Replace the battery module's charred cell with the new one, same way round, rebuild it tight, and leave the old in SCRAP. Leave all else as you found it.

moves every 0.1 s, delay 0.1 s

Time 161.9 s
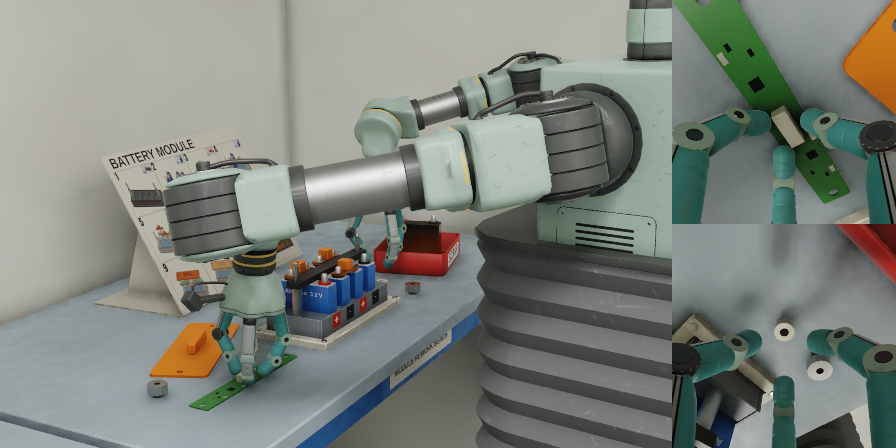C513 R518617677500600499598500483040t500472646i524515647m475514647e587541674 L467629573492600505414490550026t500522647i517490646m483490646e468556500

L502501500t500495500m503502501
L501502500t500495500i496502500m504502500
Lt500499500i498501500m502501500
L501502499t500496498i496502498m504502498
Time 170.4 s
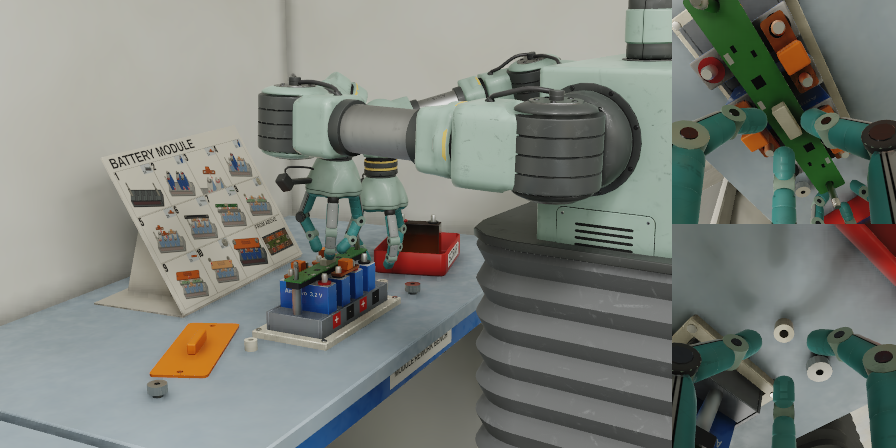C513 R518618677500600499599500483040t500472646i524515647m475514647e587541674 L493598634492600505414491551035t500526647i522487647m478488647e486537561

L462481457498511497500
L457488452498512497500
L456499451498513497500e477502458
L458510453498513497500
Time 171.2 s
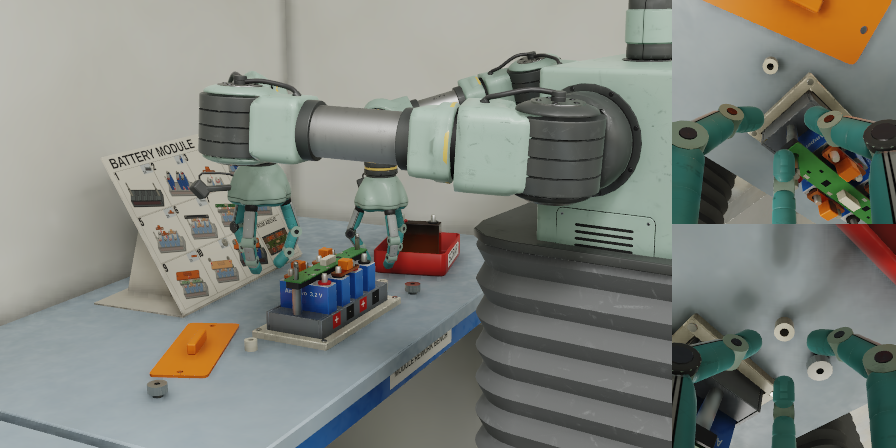C513 R518617677500600499598500483040t500472646i524515647m475514647e587541674 L467603606500600501432500573036t500526647i522487647m478487647e471540534

L495537492
L499528496500501500500
L501517499
hold
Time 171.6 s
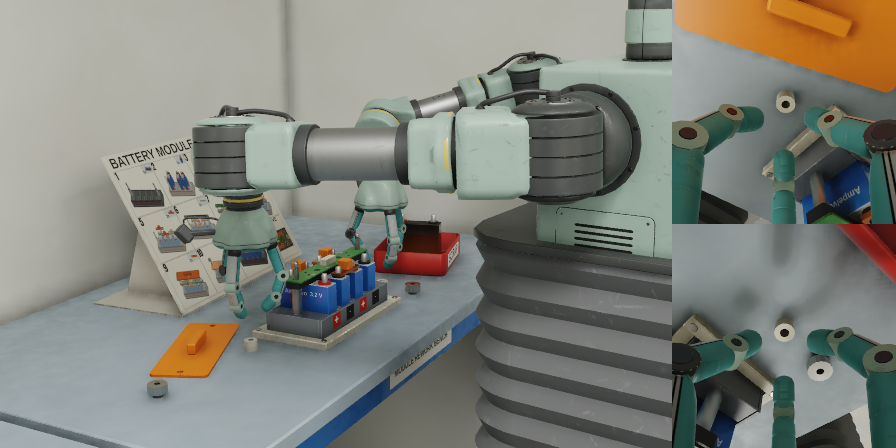C513 R518618677500600499598500483040t500472646i524515647m475514647e587541674 L465616603501600500435501576036t500526647i522487647m478487647e471547533

hold
hold
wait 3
L502499500
hold
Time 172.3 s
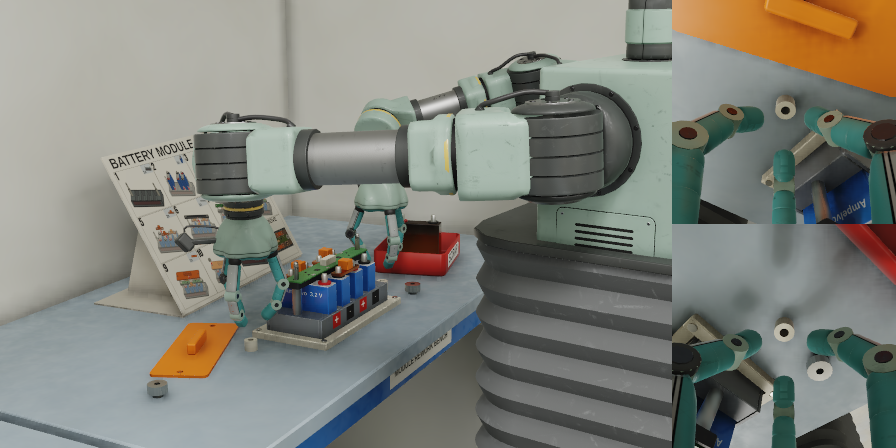C513 R518617677500600499598500483040t500472646i524515647m475514647e587541674 L465617603501600500435501576036t500526647i522487647m478487647e471548533

hold
hold
R501508499i499499499m501499499 L500508499
R501518500t500503499i495496498m506497498 L500518499
R501524500t500502500i499499500m502499500 L500524499
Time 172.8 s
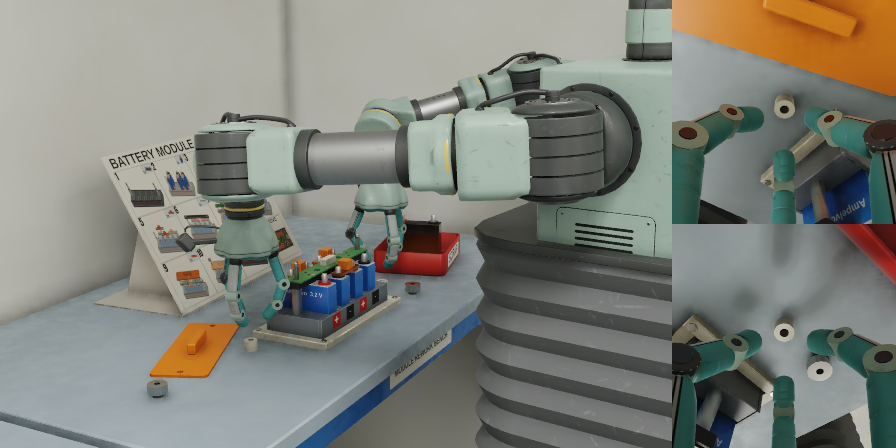C513 R518619677500600499599500483039t500473646i523514646m476514647e587542674 L465619603501600500435501576036t500526647i522487647m478487647e471550534

R500522500t500503499i497498499m504498499 L500522499
R500517499t500499501i501501501m499501501 L501517499
R501512499t500499501 L501512498
R502506499 L502506498
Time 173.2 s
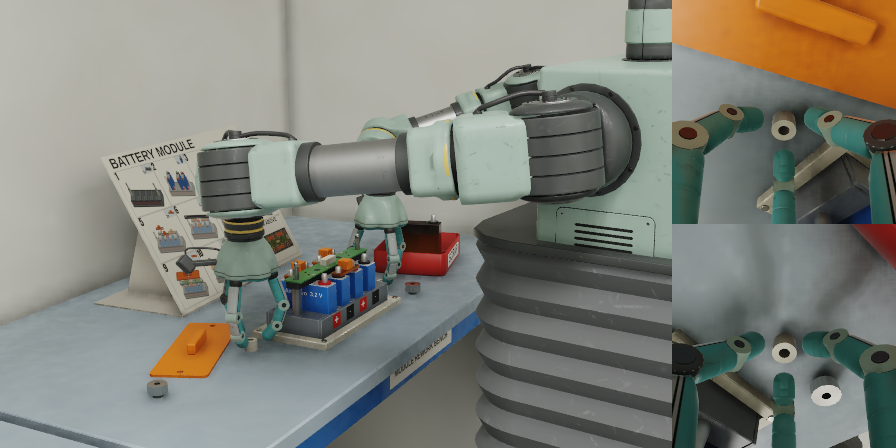C513 R518628677500600499599500483035t500474647i522513646m479513647e586547674 L465628603501600500435501576036t500526647i522487647m478487647e472554534

hold
R501499499 L501499499
hold
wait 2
Rt500505500i496498500m504497500 Lt500495500i496503500m504502500
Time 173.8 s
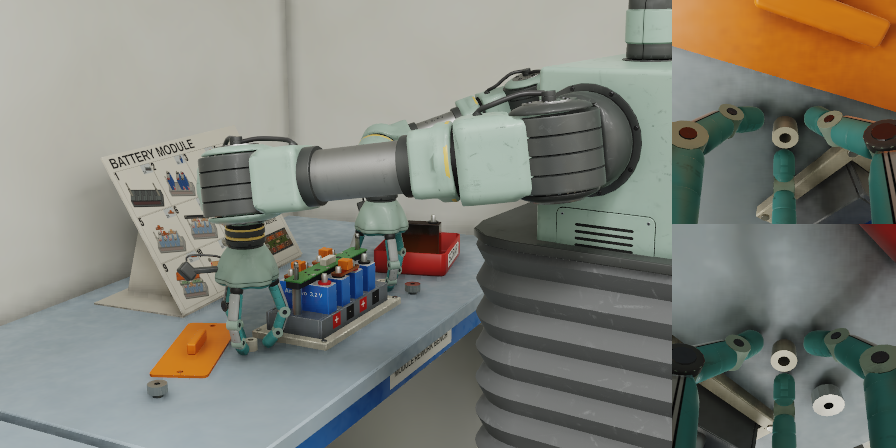C513 R518628677500600499598500483036t500474647i522513647m478513647e586548674 L465629603501600500435501576036t500526647i522487647m478487647e472555534

Rt500513500i490494500m511494500 Lt500487500i489506500m511506500
Rt500513500i489494500m511494500 Lt500487500i489506500m511506500
Rt500507499i494496499m505497499 Lt500495499i496502499m504502499
Rt500504498i494496497m506496497 Lt500495498i494504497m506504497
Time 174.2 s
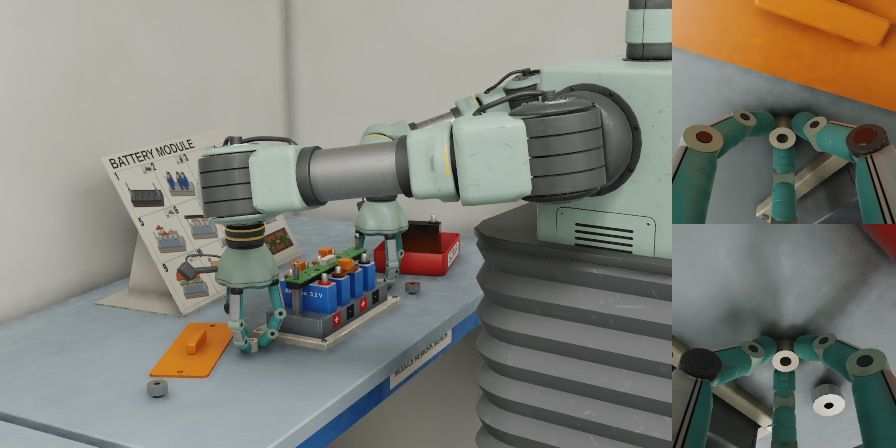C513 R518628677500600499598500483016t500485647i514509648m486508648e586547674 L465628603501600500435501576016t500515647i514491648m486492648e472555534

Rt500507496i491494494m510494494 Lt500493496i490506494m510506494
Rt500509495i489494493m512493493 Lt500491496i488507494m512507494
Ri490494495 Lm511506494
Rt500508496i490495495m511494494
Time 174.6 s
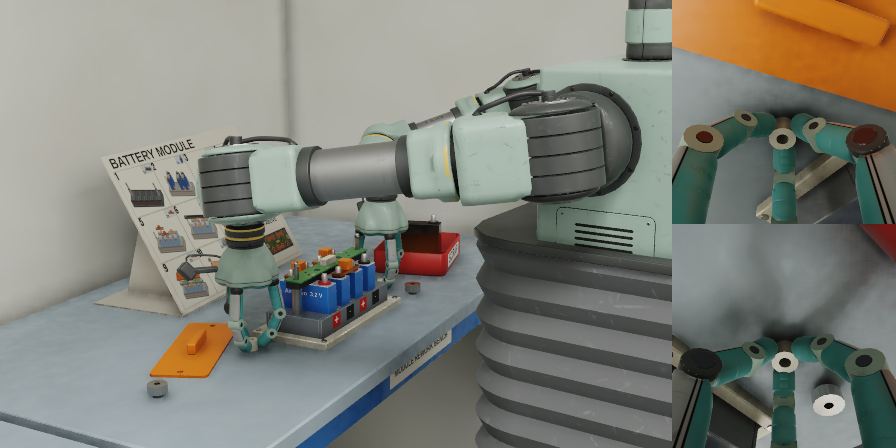C513 R518628677500600499598500483014t500486646i513507646m487508646e586547674 L465628603501600500435501576014t500514646i513492646m487493646e472555534

hold
hold
R501493499 L501493499
R501486499 L501486499
R500475498501501500500 L501475500500498500500
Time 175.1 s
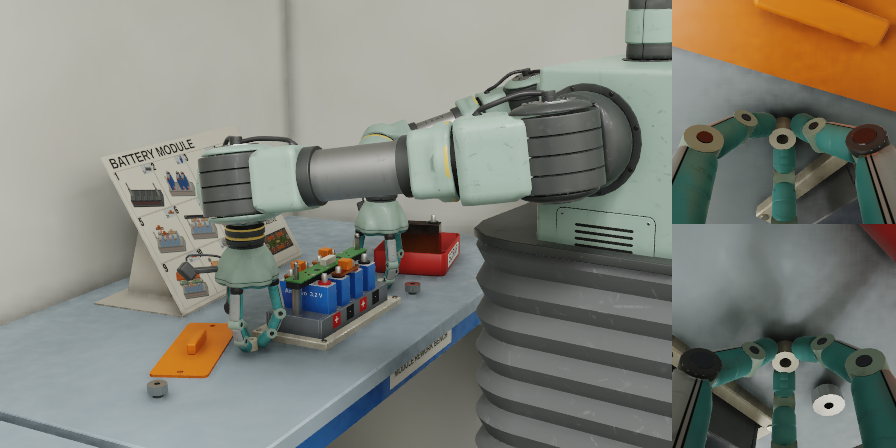C513 R518627677500600499598500483014t500486646i514508646m487508646e586546674 L465627603501600500435500576014t500514646i513492646m487493646e472553534

R500466496501504500500 L503466500500495500500
R497454491500509500500 L506454503500490500500
R494446486500514500500 L511445506500487500500
R489441478500516500500 L518440511500484500500
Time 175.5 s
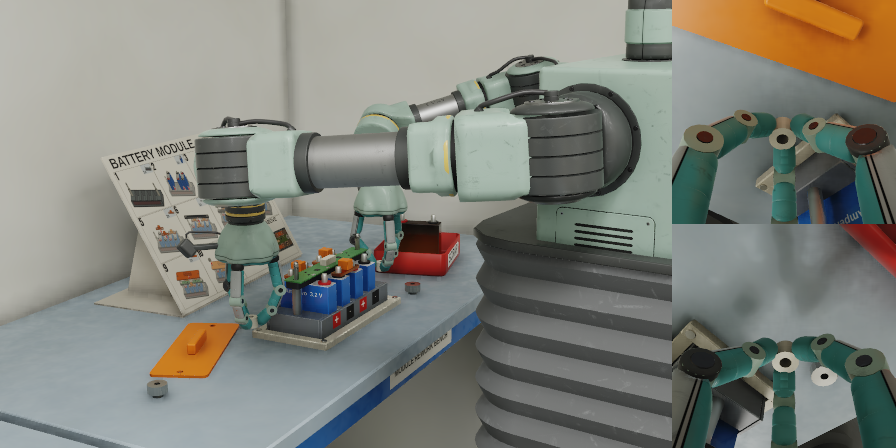C513 R517612675499600500596500474014t500486646i514508646m487508646e587538674 L466612605500600500428500569014t500514646i513492646m487493646e471545534

R485443472500517500500 L524441515500483500500
R482449466499517500500 L531448520500483500500
R480457464499515500500 L534458523499485500500
R483475468500510500500 L531477520499490500500
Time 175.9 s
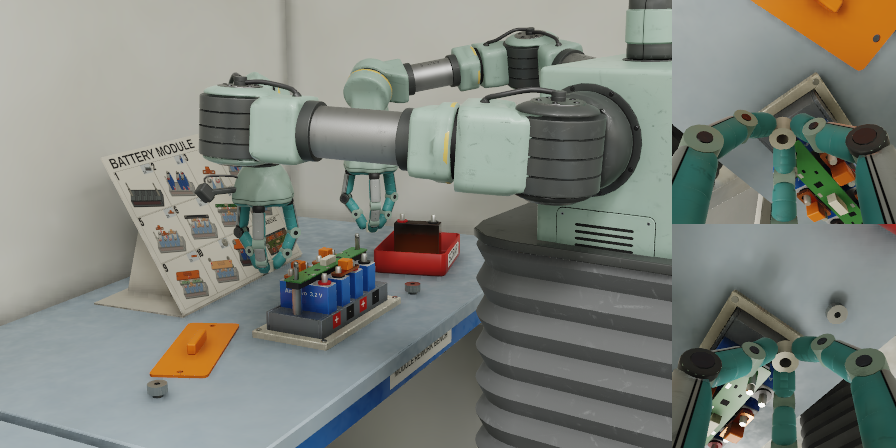C513 R510594664499600499589500454014t500486646i514508646m487508646e581527670 L476593611500600500415500553014t500514646i513492646m487493646e474534540

R487492476 L523494515
R493507486 L513508508
R497512494 L506513503
R500509498 L502510499
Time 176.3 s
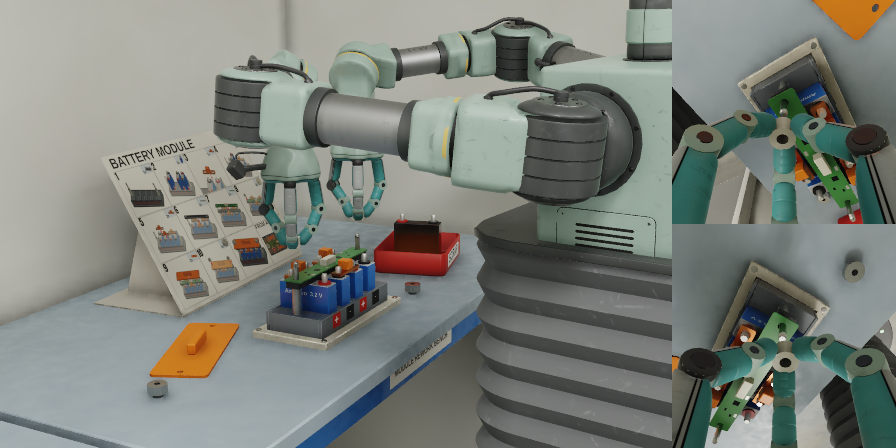C513 R507594658499600500587500451014t500486646i514508646m487508646e577527667 L482594616500600499413500550014t500514646i513492646m487493646e476534545

hold
hold
R502499499 L501498499
hold
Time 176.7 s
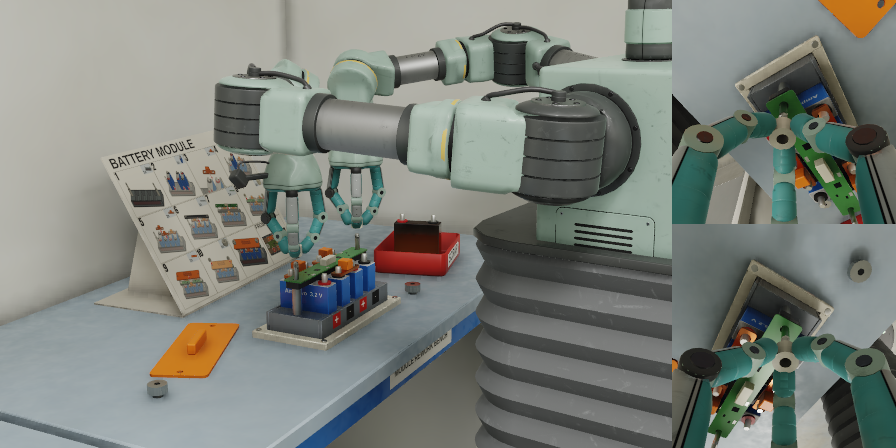C513 R507595658499600500587501451014t500486646i514508646m487508646e577528668 L482595615500600499413501550014t500514646i513492646m487493646e476535545

Ri489496495m511493494
hold
R500499499
L501500499
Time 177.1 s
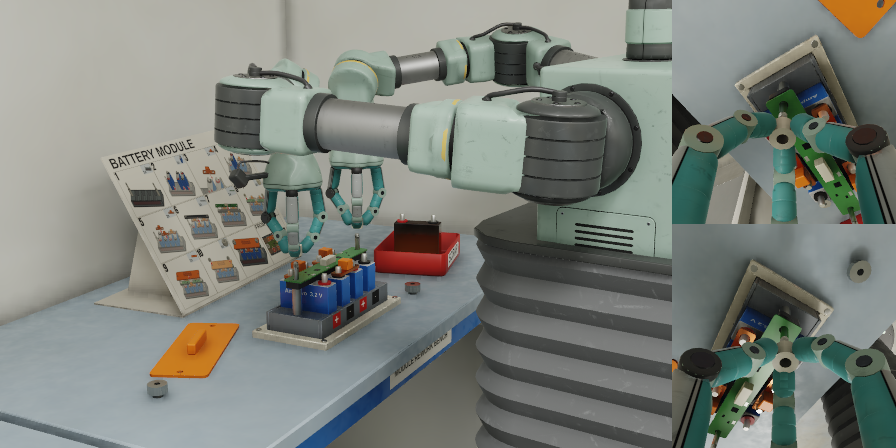C513 R507595658499600500587501451014t500486646i513508646m487507646e577528668 L482595616500600499413501550014t500514646i513492646m487493646e476535545

R500501498 L501502499
R500503498 L501504499
R500505499 L500505499
R501505499 L500505499
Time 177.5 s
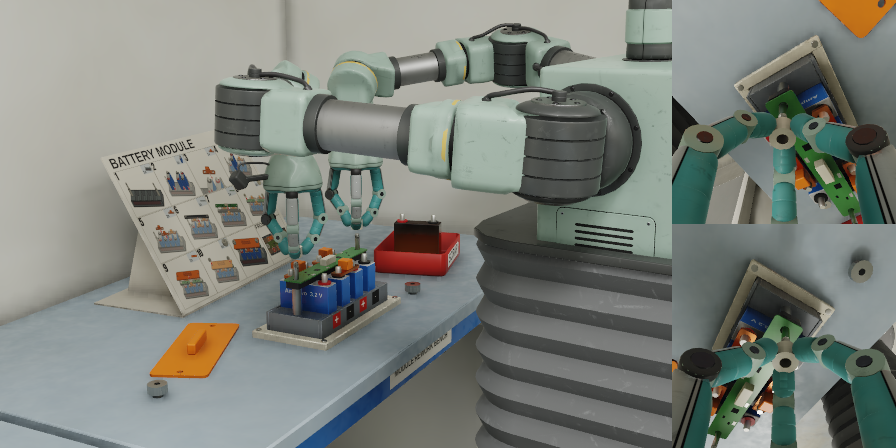C513 R506596658499600500587501451014t500486646i513508646m487507646e577529668 L482596616500600499413501550014t500514646i513492646m487493646e476536545

R501505499 L501505499
R501505499 L501505499
R501505499 L501505498
R501505499 L501505498t500492496i489506494m511505495
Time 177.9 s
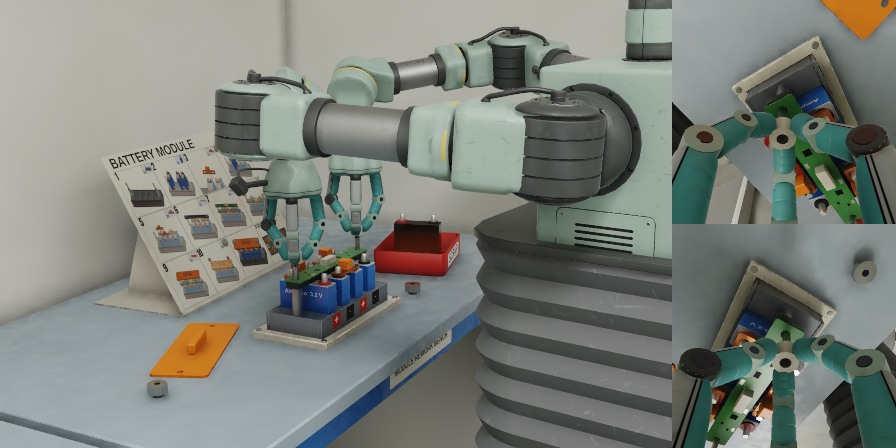C513 R506598658499600500587500451014t500486646i513508646m487507646e577530668 L482599616500600499413501550014t500514646i513492646m487493646e476538545

R501506499 L501506499
R501506499 L501506499
R501505499 L501506499
R501505499e496504498 L501505499e501510502
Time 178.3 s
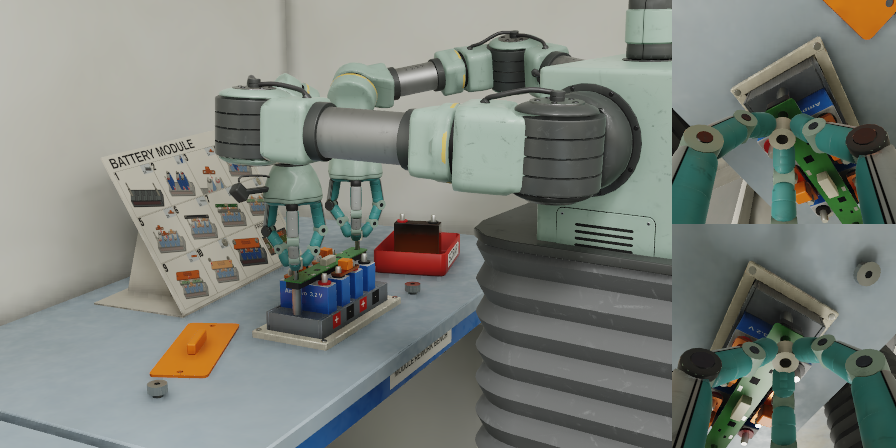C513 R506601658499600500587500451014t500486646i513508646m487507646e576532668 L482601616500600499413501550014t500514646i513492646m487492646e476539545

R501505499e495505498 L501505499
R501505498e494507498 L501505499
R501505499t500507497i490494495m512495494 L501505499
R501505499 L501506499
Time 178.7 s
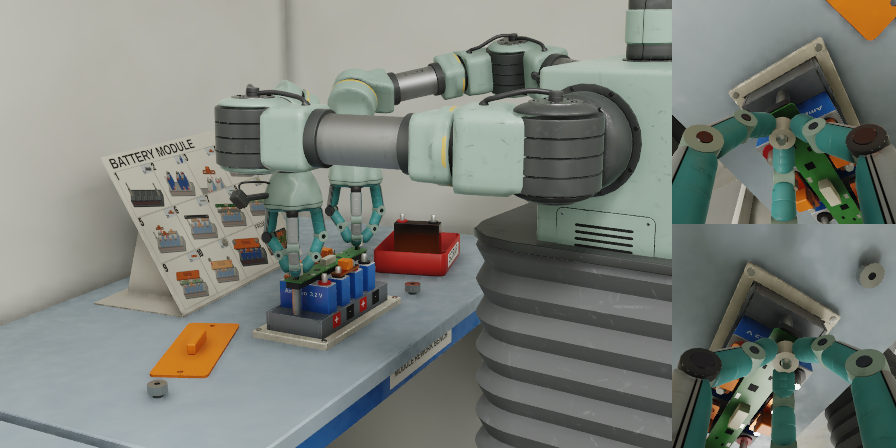C513 R506603658499600500587500451014t500486646i513508646m487507646e576533668 L482603616500600500413501550014t500514646i514492646m487492646e476542546

R501504499 L501505499
hold
hold
hold
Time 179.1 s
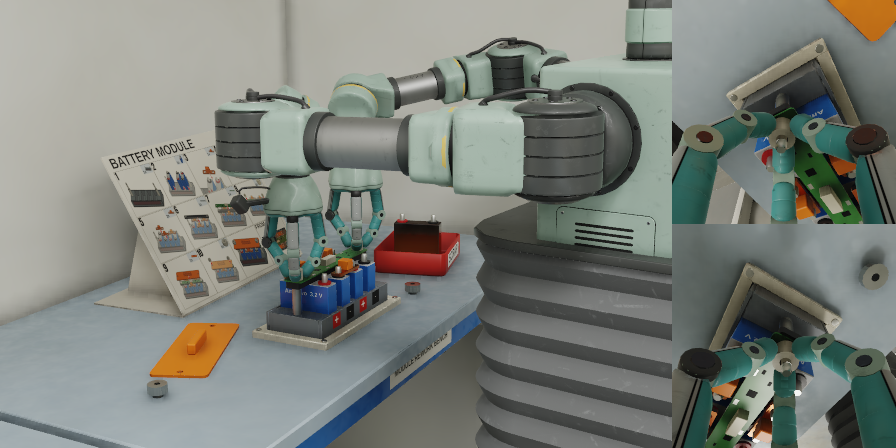C513 R506605658499600500587501451014t500486646i514508646m487508646e576534668 L482605616500600500413500550014t500514646i514492646m487492646e476543546

Rt500504498i494498497m506497497 Lt500496498i494503497m505503497
Rt500501500i499500500m501500500 Lt500499500i500500501m501500500
Rt500498500i501501500m499501500 Lt500501500i501499500m499499500
Rt500497500i502501500m498501500 Lt500503500i502499500m498499500
Rt500496500i503502500m497502500 Lt500504500i503498500m497498500
Rt500492500i507504500m493504500 Lt500508500i507496500m493496500
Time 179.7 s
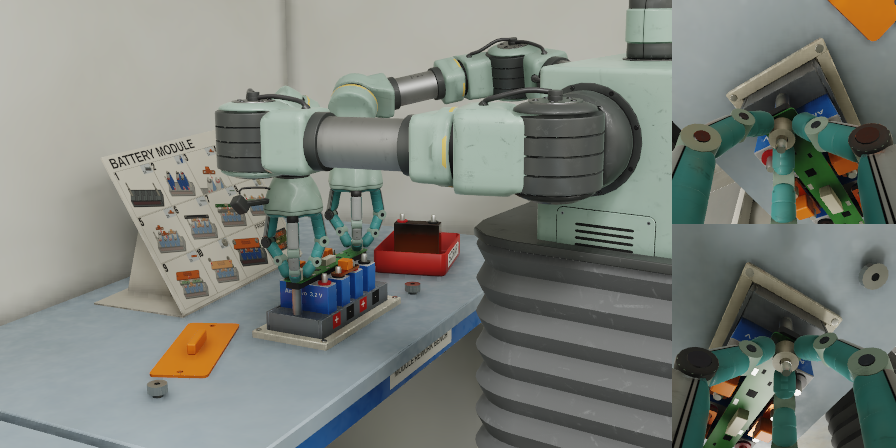C513 R506605658499600500587500451020t500482646i516509646m485509647e576534668 L482605616500600499413501550019t500517646i516491647m485491646e476543546

Rt500491500i507504500m492504500 Lt500508500i509495500m491495500
R501499499 Lt500506500i506496500m491495500
Li502499500m492496500
hold
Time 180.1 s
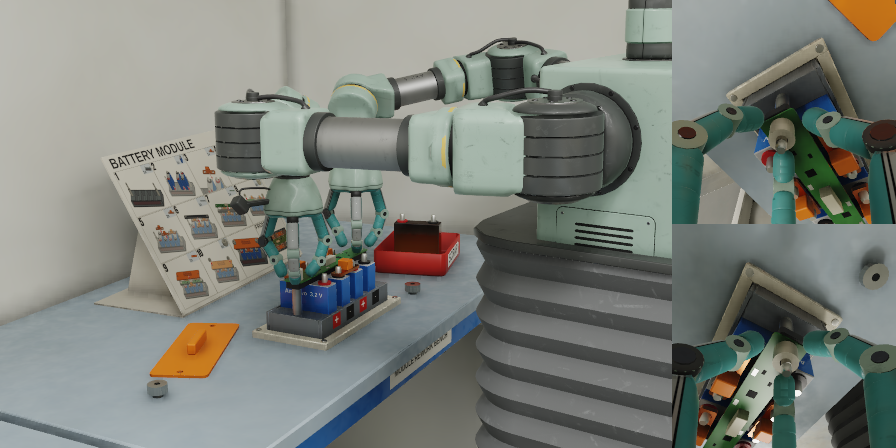C513 R506605658499600500587501451037t500474646i523513646m477513647e576534668 L482605616500600499413501550037t500525646i523487647m476486646e476543546

hold
Lm499499501
Lm500500501
Lm501501501
R501495499 L501495498m502501501
R501488499 L500488498
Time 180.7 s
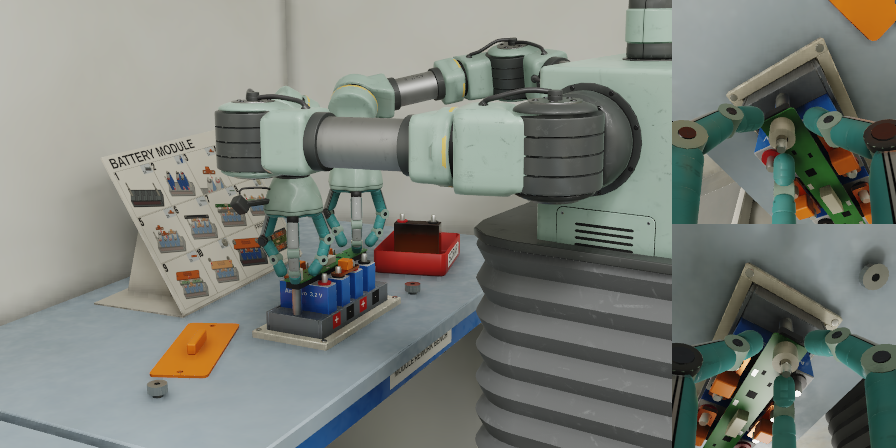C513 R506605658499600500587500451037t500473646i523513646m477514647e576534668 L482605616500600499413501550038t500526646i523487647m474486647e476543545

R501481500500497500500 L498479498500499500500m503501500
R503478502500491500500 L494471497501497500500
R505479505500480500500 L481471492501493501500
R507482509500468500500 L463477486501488502500
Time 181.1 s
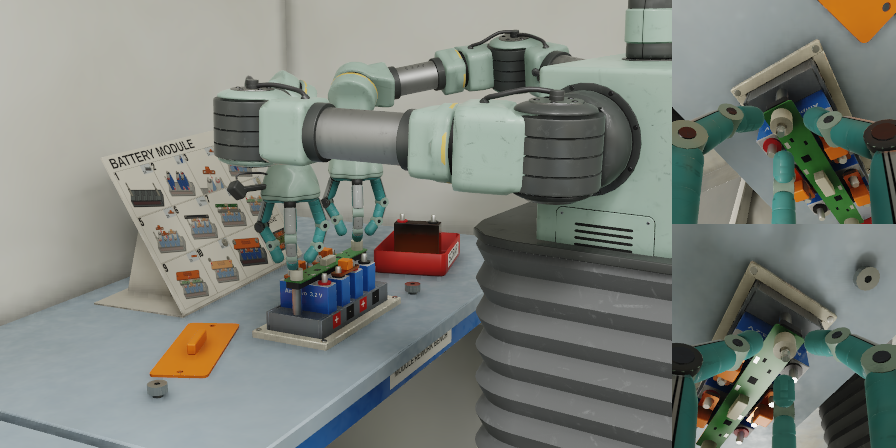C513 R507598659499600499592501460037t500473646i523513646m477513647e577530668 L480597615500600500412500547036t500526646i523487647m477486647e475537544

R509485513500459500500 L448492482501484503500
R510488516501455500500 L441508479501483503500
R511490517501454500500 L442522480501482504500
R511492518500453500500 L446533481501482504500
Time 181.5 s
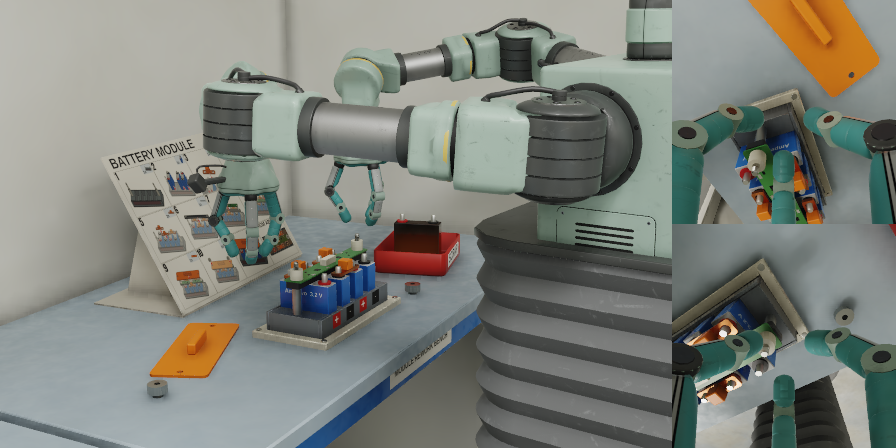C513 R510594665499600500599501512037t500473646i523513646m477513647e581526669 L459598609497600501404497528036t500526646i523487647m477486647e472538538

R512493518500453500500 L456538484501485504500
R512494519500453500500 L469540488500489503500
R513495519501454500500 L482535493500494502500
R513497518500454500500 L493527497
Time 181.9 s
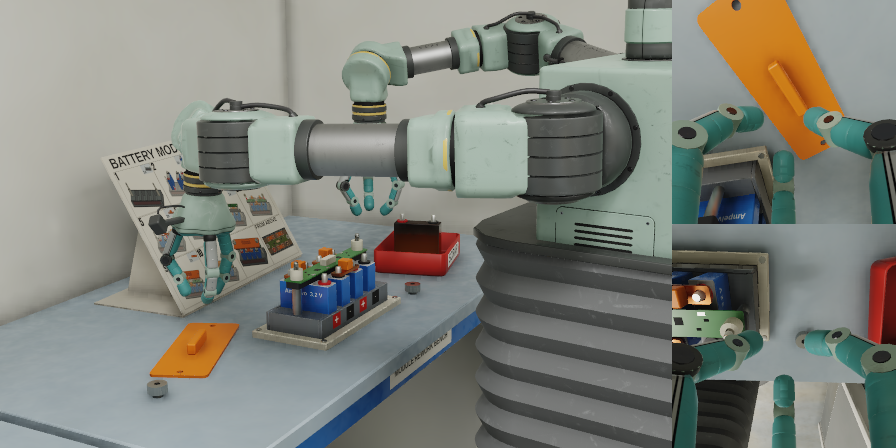C513 R514592672499600499576501565037t500473646i523513646m477513647e585523671 L446612604493600500401493512036t500526646i523487647m477486647e472546537

R513499519500453500500 L498517498
R512499519500453500500
R512499518500453500500 L501501499
R512500518500454500500
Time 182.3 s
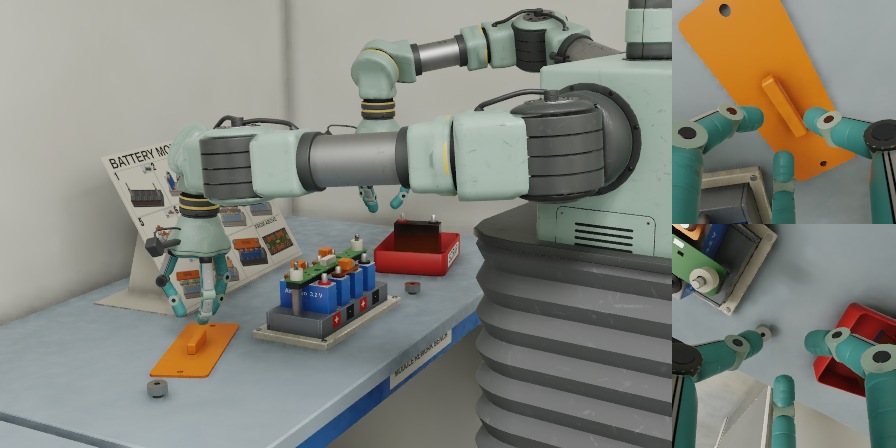C513 R518592679500600499528501596037t500473646i523513646m477513647e589522673 L445616604493600500401493512036t500526646i523487647m477486647e472549537

R512502518500454500500
R511505517501455500500
R510506514501460501500
R507506509500468501500
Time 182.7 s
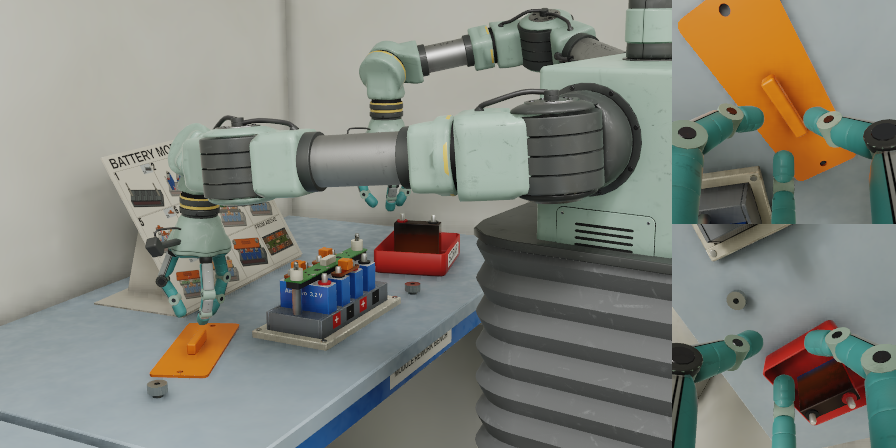C513 R522594685500600500473500596037t500473646i523513646m477513647e592523674 L445617604493600501401493512036t500526646i523487647m477486647e472549537

R505505505500479500500
hold
hold
R500499498500499500500
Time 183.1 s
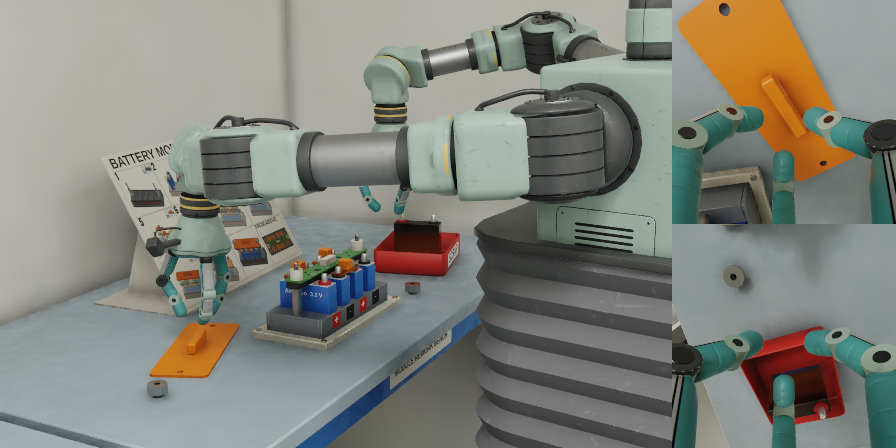C513 R523596687500600499456500590037t500473646i523513646m477513647e592524674 L445617604493600501401493512036t500526646i523487647m477486647e472549537

hold
hold
R501498499
L501504499
L502514499
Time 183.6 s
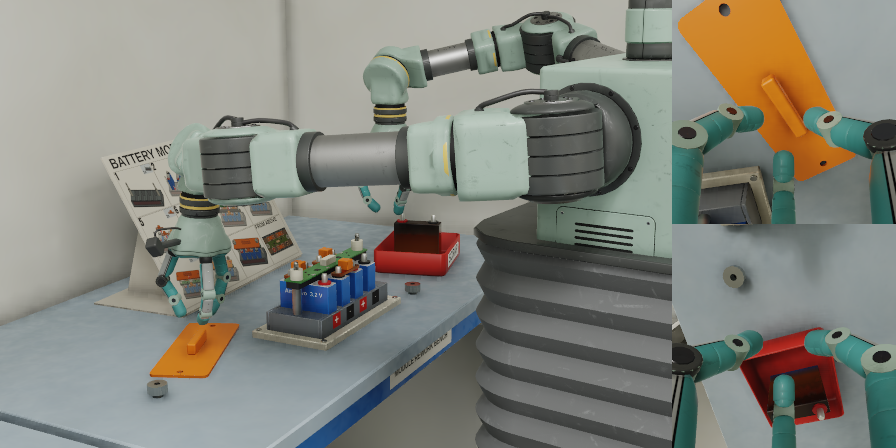C513 R523596687500600499455501589037t500473646i523513646m477513647e592524674 L445616604493600501401493512036t500526646i523487647m477486647e472549537

L502522499
L502523499
L501518500
L502514499
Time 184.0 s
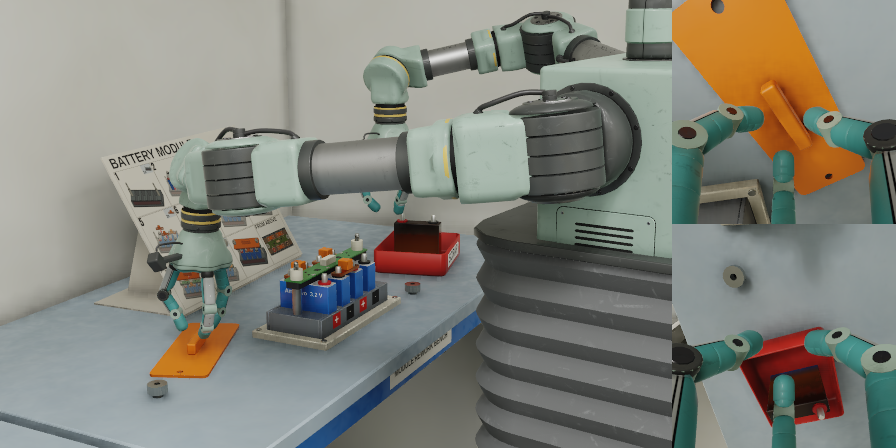C513 R523596687500600499455500589037t500473646i523513646m477513647e592524674 L445624604493600500401493512036t500526646i523487647m477486647e473554538

L501509499
hold
hold
hold
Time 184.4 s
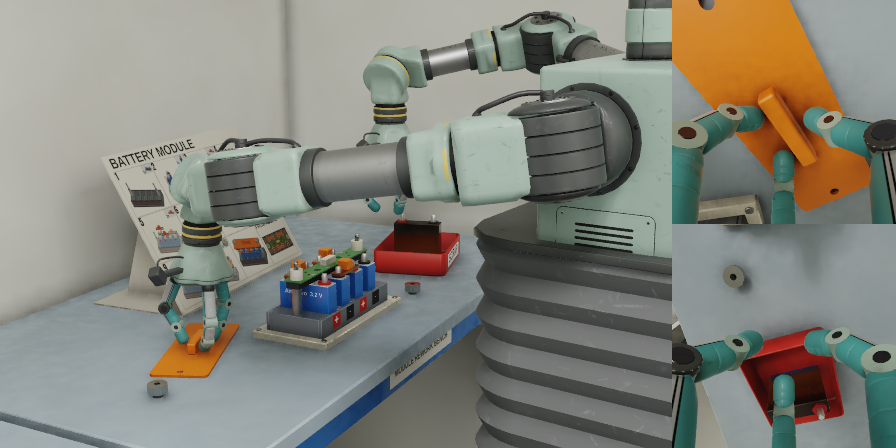C513 R523596687500600499455500589037t500473646i523513646m477513647e592524674 L445627604493600501401493512036t500526646i523487647m477486647e474556538

Lt500496500i496502500m504503500
Lt500489500i490506500m511506500
Lt500496499i494503498m506504498
Lt500498500i498501500m503502499
Lt500498499i498502499m503502499
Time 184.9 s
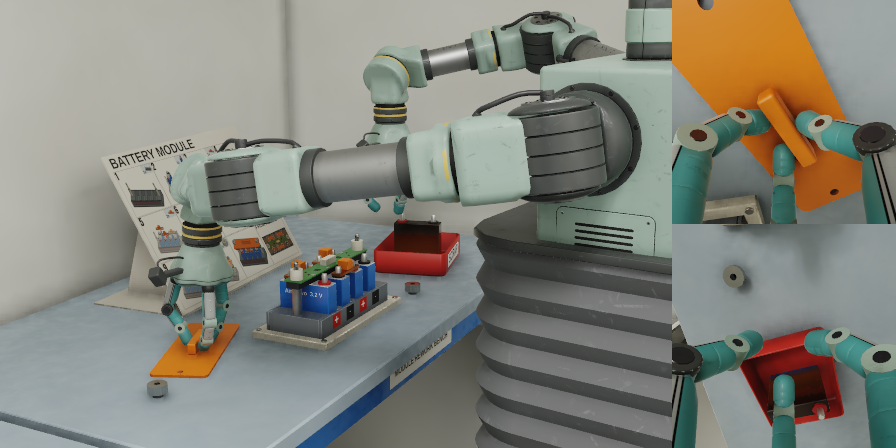C513 R523596687500600499455500589037t500473646i523513646m477513647e592524674 L446627604493600501401493512021t500520646i516491646m484491646e474556538

Lt500491497i490506496m510506496
Lt500485494i483510491m517510491
Lt500483492i482511489m518511489
hold
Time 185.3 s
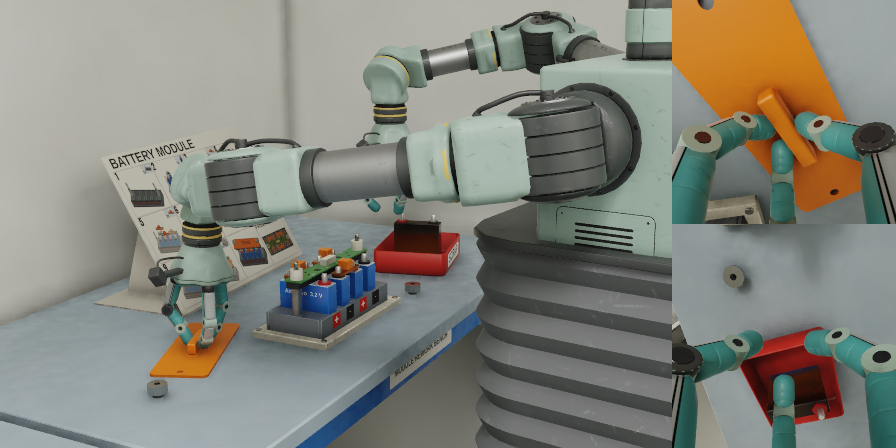C513 R523596687500600499455501589037t500473646i523513646m477513647e592524674 L445628604493600500401493512010t500517646i508492644m492492644e474556538

Lm512511491
Li489510492
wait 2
L501493499
L501486499
L503476500
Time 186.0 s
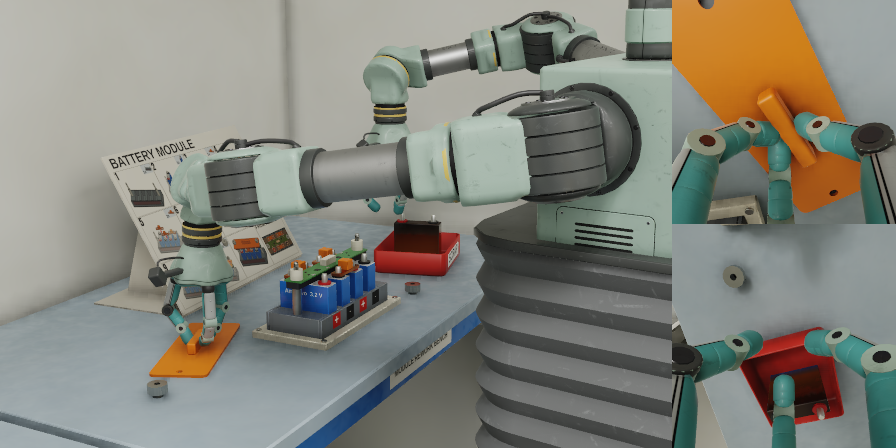C513 R523596687500600499455501589037t500473646i523513646m477513647e592524674 L445627604493600501401493512008t500517646i507492643m494492643e473555538

L505468501500501500500
L512457506500504500500
L519450510500508500500
L529449517500511500500
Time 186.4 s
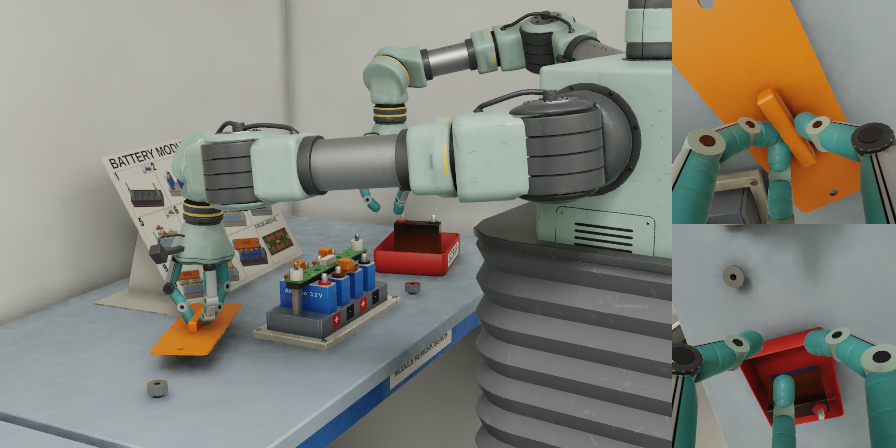C513 R523596687500600499455501589037t500473646i523513646m477513647e592524674 L448615606493600501401493515008t500517646i507492643m494492643e472547538

L536452521500511500500
L542458525500511500500
L545463527500511500500
L549469529500512500500e515486530
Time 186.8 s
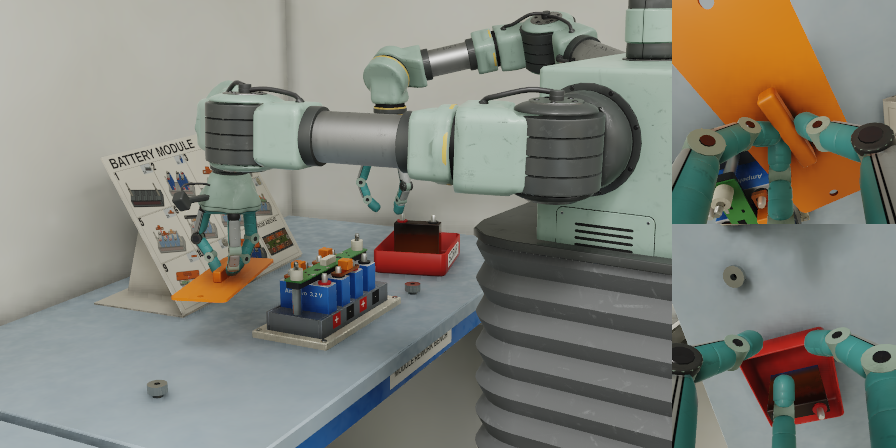C513 R523596687500600499455500589037t500473646i523513646m477513647e592524674 L463597615493600502405492530008t500517646i506492643m494492643e475537543

L550473530500512500500
L551478531500511500500
L552481531500511499500
L551488530500509499500
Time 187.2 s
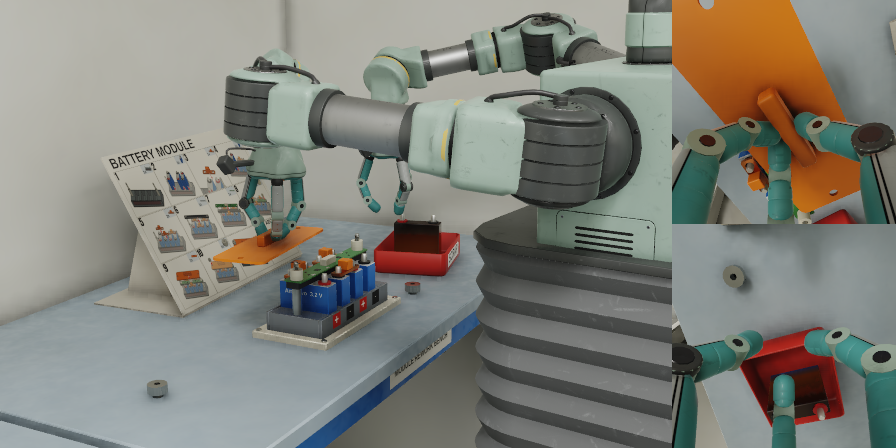C513 R523596687500600499455501589037t500473646i523513646m477513647e592524674 L478590625493600503410492542008t500517646i506492643m494492643e481532554

L547494528501508500500
L536503521
L524510513501502500500
L511515504
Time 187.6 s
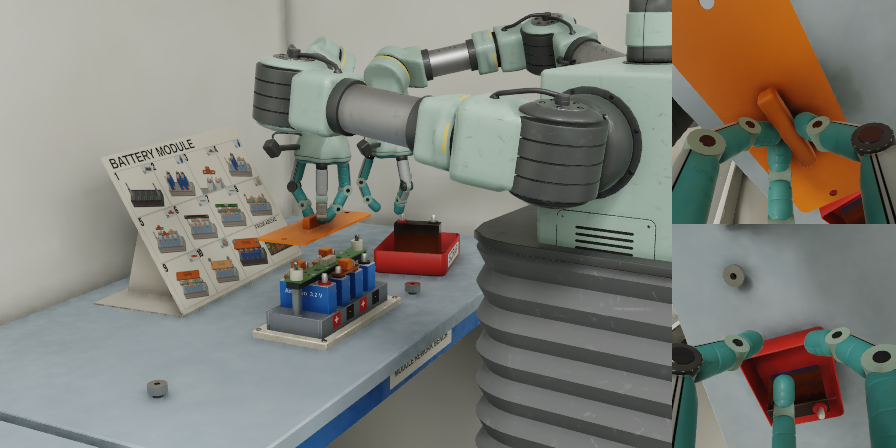C513 R523596687499600499455501589037t500473646i523513646m477513647e592524674 L494589635493600504414492550008t500517646i506492643m494492643e488532563

L504515500
L500509498
L500504498
hold
